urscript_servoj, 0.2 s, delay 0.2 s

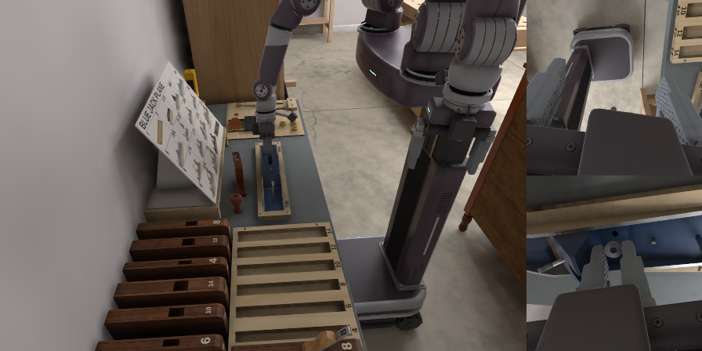R joints -20 57 44 59 40 19 -17, 443 3 59, 0 23 -97, -2 -97 -23, 17. L joints 75 6 23 127 1 25 -2, 132 444 322, 0 -1 -100, 96 -28 1, 94. Torso joints 932. Base. Camera 479 946 716, -1 -79 -62, -100 5 -5
servoj([-0.3522, 0.9945, 0.7692, 1.0361, 0.7052, 0.3338, -0.3006]) # right
rq_move(209) # right
servoj([1.3061, 0.0979, 0.4088, 2.2115, 0.0140, 0.4324, -0.0287]) # left
rq_move(0) # left
set_torso([0.932])
set_base([0.000, 0.000, 0.0000])

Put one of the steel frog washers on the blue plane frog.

servoj([-0.3481, 0.9894, 0.7786, 1.0351, 0.7117, 0.3311, -0.3116]) # right
rq_move(219) # right
servoj([1.3053, 0.0993, 0.4086, 2.2101, 0.0130, 0.4331, -0.0271]) # left
set_base([0.000, 0.000, 0.0004])
